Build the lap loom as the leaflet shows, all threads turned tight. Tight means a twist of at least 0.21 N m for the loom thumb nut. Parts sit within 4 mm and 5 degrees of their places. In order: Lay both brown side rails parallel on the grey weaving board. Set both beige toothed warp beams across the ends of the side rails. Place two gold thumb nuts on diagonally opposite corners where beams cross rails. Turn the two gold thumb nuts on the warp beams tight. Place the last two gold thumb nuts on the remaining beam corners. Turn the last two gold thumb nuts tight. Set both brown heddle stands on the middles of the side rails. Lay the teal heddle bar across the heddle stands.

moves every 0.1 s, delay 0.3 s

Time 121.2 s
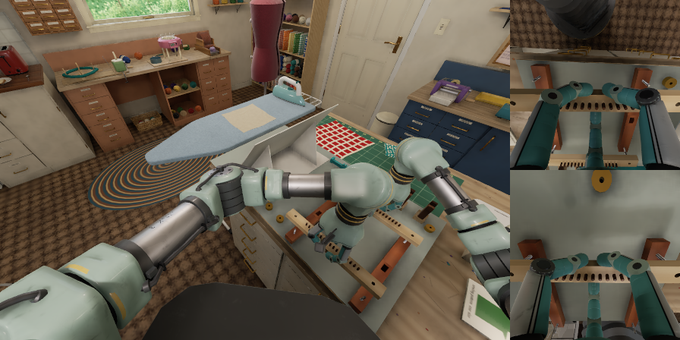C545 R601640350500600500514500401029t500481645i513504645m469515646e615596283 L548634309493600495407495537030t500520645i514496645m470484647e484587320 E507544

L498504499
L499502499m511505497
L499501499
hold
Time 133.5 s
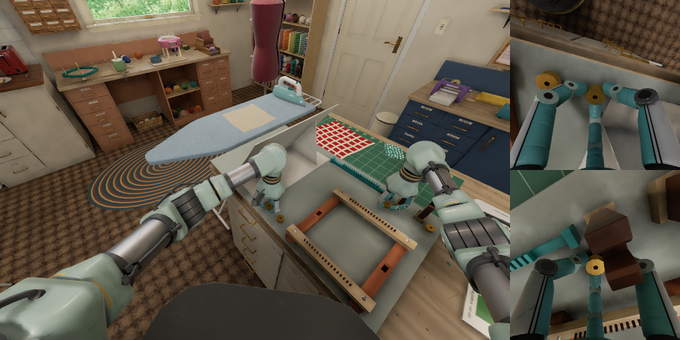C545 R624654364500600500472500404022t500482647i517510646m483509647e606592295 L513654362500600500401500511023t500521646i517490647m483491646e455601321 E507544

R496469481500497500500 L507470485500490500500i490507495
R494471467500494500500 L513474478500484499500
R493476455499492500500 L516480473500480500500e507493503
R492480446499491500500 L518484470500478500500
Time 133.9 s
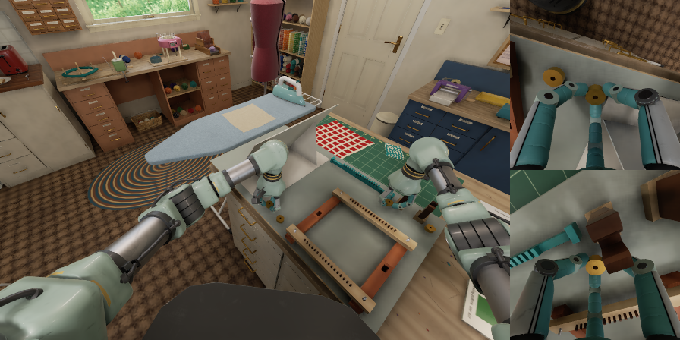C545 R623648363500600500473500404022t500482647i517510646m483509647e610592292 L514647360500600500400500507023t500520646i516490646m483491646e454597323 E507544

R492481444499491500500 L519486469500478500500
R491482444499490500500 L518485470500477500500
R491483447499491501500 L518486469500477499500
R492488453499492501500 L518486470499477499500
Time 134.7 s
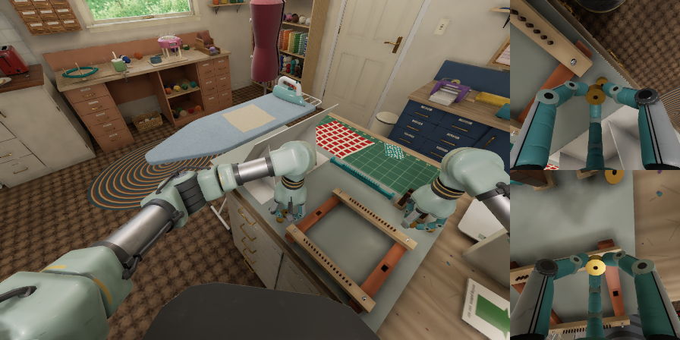C545 R619635330501600500493500400022t500482647i517510646m483509647e632590261 L527636341500600501410501457023t500520646i517491646m483491646e459589327 E507544

R499504499500466500500 L505511491499490500500
R499499499500453500500e491514504 L501511496499478499500
R498498499500450500500 L499505498500461499500
R498498498500449500500 L498500499500448499500
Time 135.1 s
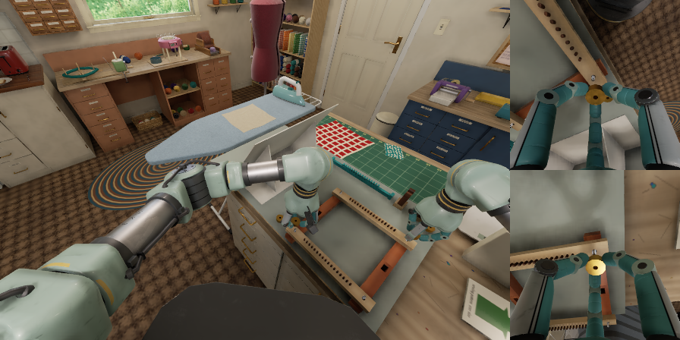C545 R618638326500600500507500400022t500482647i517510646m484509647e631592258 L531636334500600501420500440023t500520646i517491646m483491646e462589327 E507544

R499498499500452500500 L498498499500443500500e500488505
R499501499500466500500 L499498499500442499500
R499503499 L499498499500442499500
R499503499 L499498499500443499500e500488504
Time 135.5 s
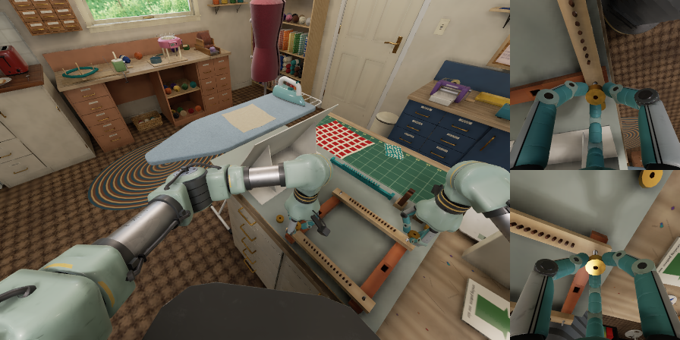C545 R618638325500600500569500428022t500482647i517510646m484509647e629597258 L532639333500600500464500407023t500520646i517491646m483491646e462586328 E507544

R499502499 L498499500499446499500
L498501499499462500500
L498503499500481500500
L499503499
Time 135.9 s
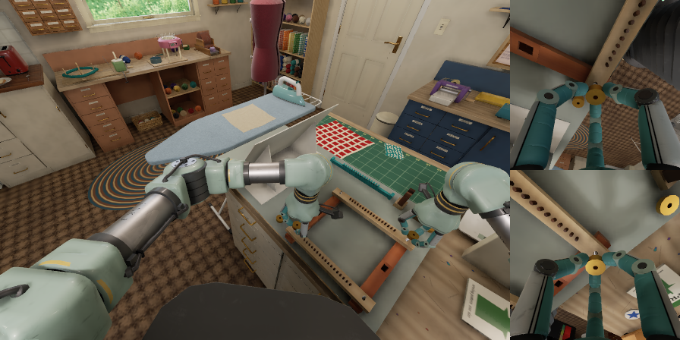C545 R618640325500600500579500439022t500482647i517510646m484509647e628599258 L532638333500600501525501403023t500520646i517491646m483491646e461582329 E507544

L499502499
L499501499
hold
hold
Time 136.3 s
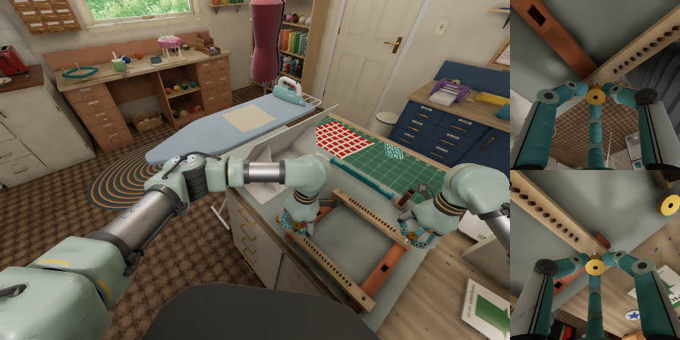C545 R618640325500600500579500438022t500482647i517510646m484509647e628599258 L532640334500600500548500413023t500520646i517491646m483491646e461582329 E507544

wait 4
R500498499
hold
L499498499500499500500
hold
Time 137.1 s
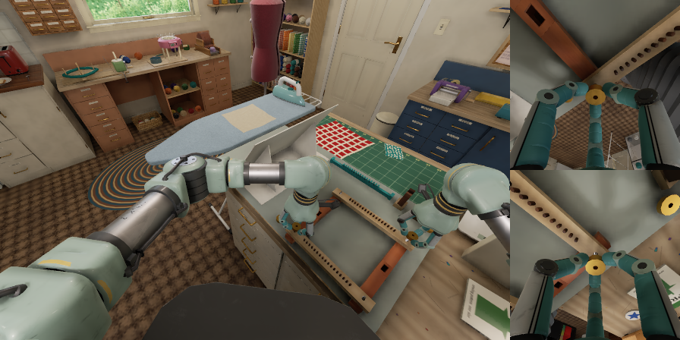C545 R618640326500600500579500438022t500482647i517510646m484509647e628599258 L532640334500600500548500412023t500520646i517491646m483491646e461582329 E507544

hold
hold
R498500500 L498499499
R497502500 L498501499i490508495m511504495
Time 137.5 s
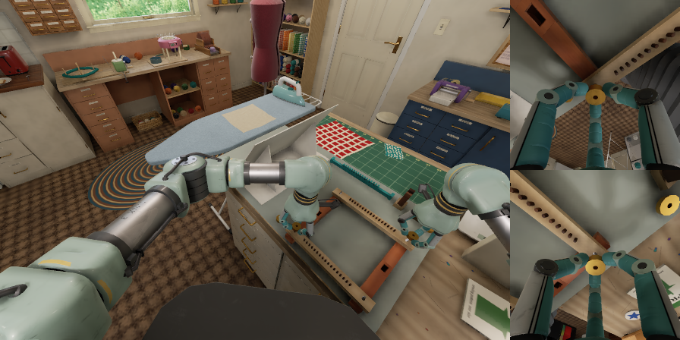C545 R618640326500600500579500438022t500482647i517510646m484509647e628599258 L532640334500600500549500413023t500520646i517491646m483491646e461582329 E507544

R497503500 L498503499
R498504499 L498504499
R499505499 L499505499
R499506499 L499506499
R499504499i490494496m511492494 L499505499
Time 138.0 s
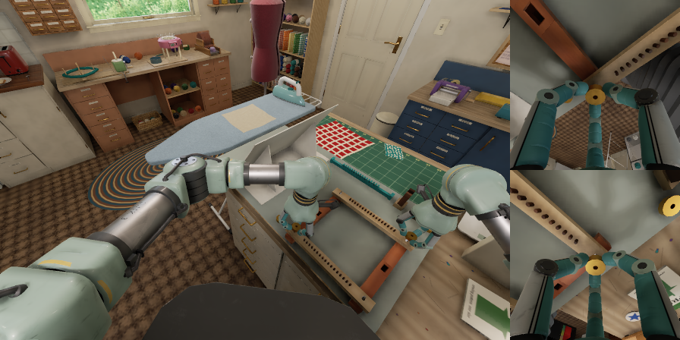C545 R618642326500600500579500438022t500482647i517510646m484509647e627600258 L532642334500600500549500413023t500520646i517491647m484491646e461583329 E507544

R499503499 L499503499
L499501499
hold
hold
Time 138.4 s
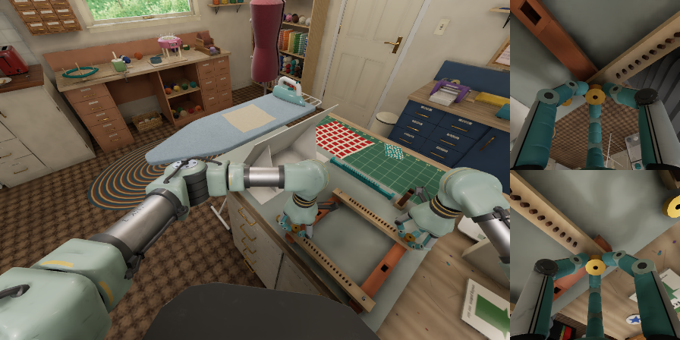C545 R618644326500600500579500438022t500482647i517510646m483509647e626602258 L532644334500600500549500413023t500520646i518491647m484490646e461584328 E507544

Li489506494m510506495
hold
L499499499
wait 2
R499499499500511500500t500505498i495497498m506496497e497503504 L499499499500511500500e502506497
R499499499500524500500t500501500i499500500m501500500 L499499499500524500500
R498499499500542500500t500500499i499500500m500499500 L499499499500542500500
R499499499500554499500t500501500i499500500m500499500 L499499499500554500500e503512495
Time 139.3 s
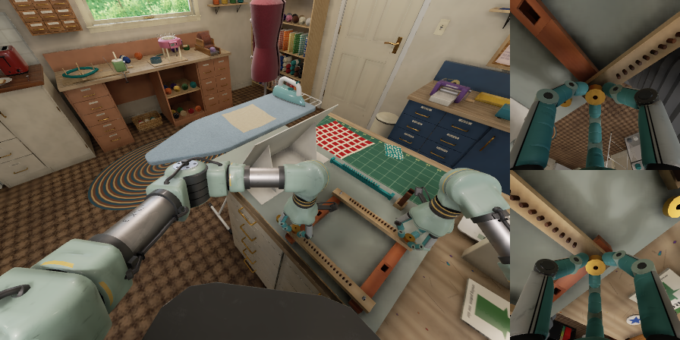C545 R618644326500600500578500438022t500482647i517510647m483509646e626602258 L532644334500600500549500413023t500520646i517491646m484491646e461585328 E507544

R499499499500563499500t500501500 L499499499500563500500
R499499499500565500500e505491502 L499499499501565500500
R499499499500566500500 L498499499501566500500
R499499499500565500500t500502499 L498500498501566500500e504514493
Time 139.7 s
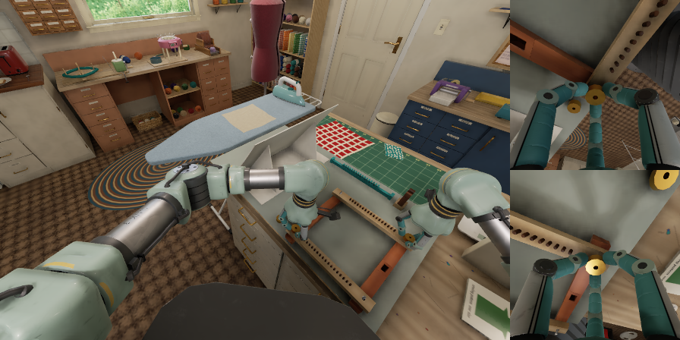C545 R618644326500600500538500407024t500480647i519510647m483510647e628599258 L532644334500600500499500400023t500520646i517490646m483492646e462588327 E507544

R499499499500566500500m501498499 L498500499500566501500
R498500498501566500500i497500499e503493501 L498500499500565501500e506515492
R498499498501566500500t500503499m502498499 L498500499500565501500
R498499498500565500500 L498500499500565500500
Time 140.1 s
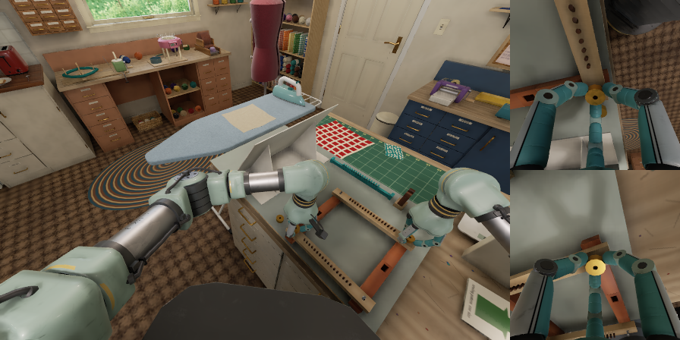C545 R618644326500600499459499409025t500480647i519510647m483510647e630595258 L532644334500600500427500432023t500520646i517490646m483491646e462593325 E507544

R498499499500565500500 L498500499501566500500e505514491
R498499499500565500500t500504499i497499499 L498500499501566500500
R498499499500566500500t500505498e501495503 L498500499501566500500e507515490
R498499499500566500500m503498499 L498500499500565501500
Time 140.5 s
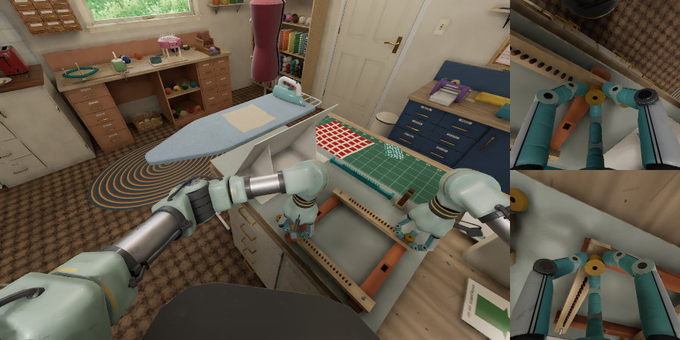C545 R618644326500600500406500466024t500480647i518510647m482509647e632591257 L532644334500600500400500505023t500520646i516490646m483491646e463597322 E507544

R498499499500566500500 L498500499500565501500i491508496m512504495e508513490
R498499499500565500500t500505498i497499499 L498500499500565500500
R498499499500565500500 L498500499500566500500e504506495
R498498499501566500500t500505498m504498499 L498500499500566500500
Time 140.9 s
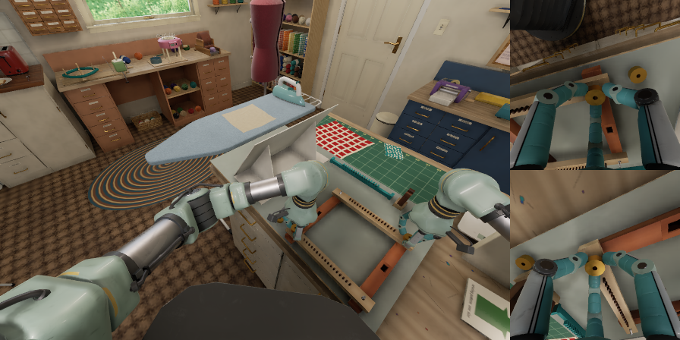C545 R618644326501600500411501545024t500480647i518510647m482509647e633589258 L532644334500600500435500576023t500520646i516490646m483491646e464601320 E507544

R498499499501566500500 L498500500501566500500e502499501
R498499499501566500500 L499500500501565500500
R498499499500565500500t500505498 L499500500501565500500e502500500
R498498500500565500500i497498498m505497498 L499500499500565500500
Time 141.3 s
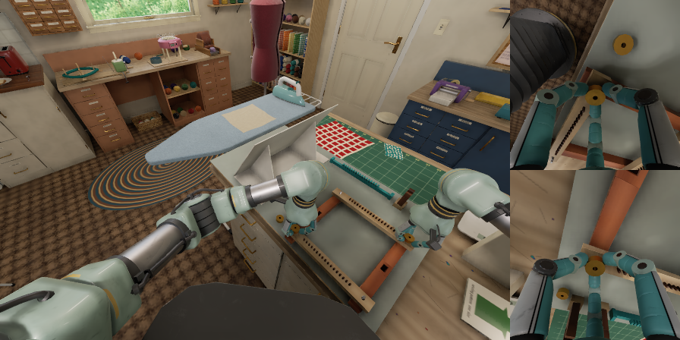C545 R618645326501600500470500595024t500481647i517511647m482510647e635586258 L532644334500600500510500600023t500520646i517490646m483491646e465603318 E507544

R498499500500566501500t500505498e500497503 L498500500500566501500
R499499500501566500500 L499500499500566500500e502500499
R499498500501566500500i497497499 L499499499500566500500
R499498500500565500500m505496498 L499499499500565500500
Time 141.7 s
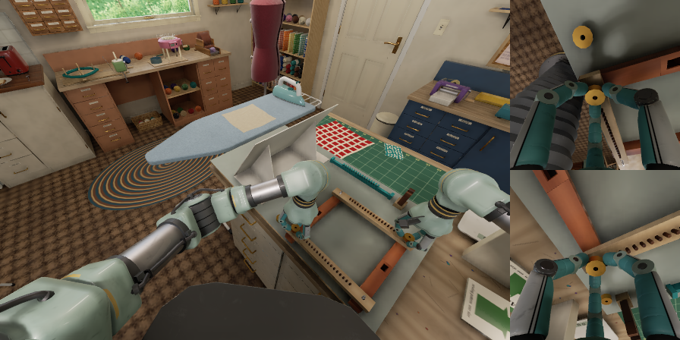C545 R618644326501600499548500588024t500481646i517511647m482510647e636583258 L532644334500600500578500562023t500520646i517490646m483491646e465603318 E507544

R499498500500566500500 L499500499500565500500e507511491
R499498499500562500500i496496499m506496498 L499500499500562500500
R499498499501544499500t500505499 L499500499500544500500
Ri496496498m506495497
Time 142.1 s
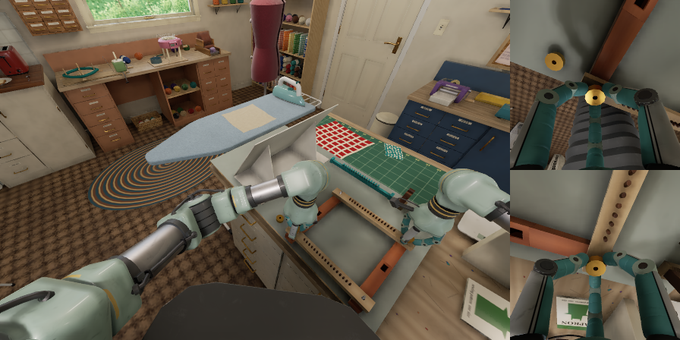C545 R618645326500600499597500526023t500481646i518511647m483510647e636581259 L532644334500600500599500487023t500520646i517490647m483491646e466604318 E507544

hold
Rt500506498
Ri495497498m505495497
Rt500502498i498499498m502497497 Lt500494497i493505496m509503496
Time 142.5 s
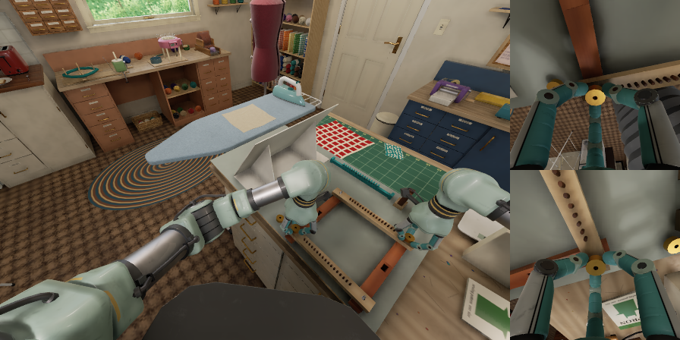C545 R618644326501600500598499478023t500481647i518510647m483510647e637580258 L532644334500600500581500442023t500520646i517491647m483491646e467606316 E507544

R499499500500498500500t500497498i501501498m498499498 L499500499500498500500t500498499i497502499m503501499
R499499500500494500500t500496498i502501498m498499498 L499500499500494500500t500501500i501500500m499500500
R499498499500485500500t500496498i503502498m497500498 L499499499500485500500t500502500i502499500m498499500
R499497499500474500500t500496500i503502500 L499499498500473499500t500503500i503499500m498498500e500497502
R499497499500459500500t500497501i502502501m498502500e497507501 L499498498500458499500t500503500i503498500m498499500
R499498499500447500500i501501502m498503502 L499497498501446499500m498499500
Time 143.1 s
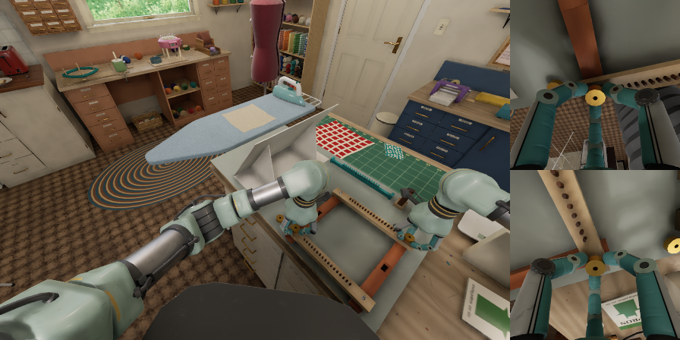C545 R618644326500600500598500482027t500478645i519511645m481510645e637580258 L532644334500600500583500445025t500521646i518490647m482490647e467605316 E507544

R499499498500439500500t500499501 L499497499501438500500i503498500m497499500e497489508
R499499498500436500500 L499498498500436500500m498499500
R499498499500435500500 L499498499500435500500t500501501i501499500
R499498499500435500500 L498498499500435499500e497489508
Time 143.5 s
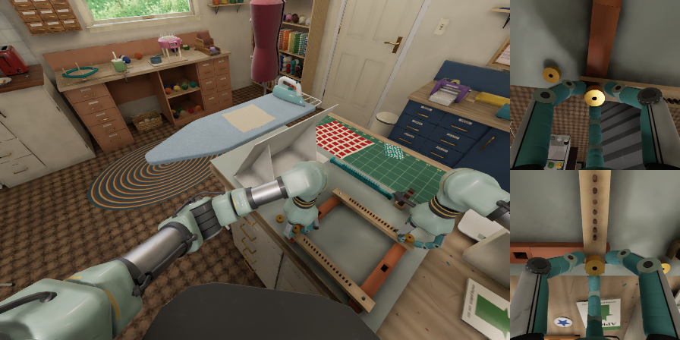C545 R618644326500600500594500533034t500475646i522513646m479512645e636582258 L532644334500600500600500494031t500524646i521488647m480489647e465603318 E507544

R499498500500435500500 L498498499500435499500
R499499499500435499500 L498499499500436499500
R498498499500435500500e495510503 L499498499500436500500e500488506
R498498499500435500500 L499498499500435500500
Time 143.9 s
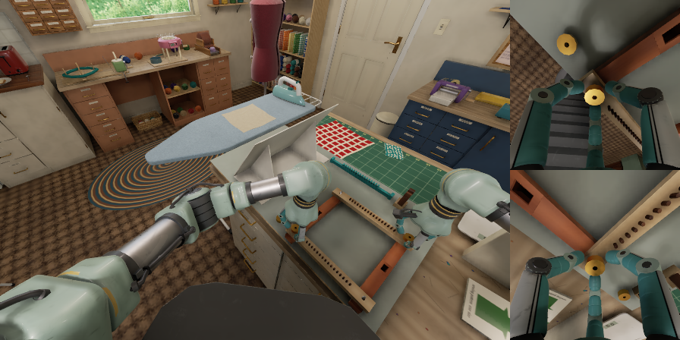C545 R618644326500600500543500590035t500474646i522513647m478513646e635584257 L532644334500600501574500567034t500525647i522487647m478488647e463598321 E507544

R499498499500436500500 L499498499500435499500
R500499499500436499500 L499499499500435499500e499490505
R499499499500436499500 L499499499500435499500
R498499499500435500500e494512503 L499499498499435500500
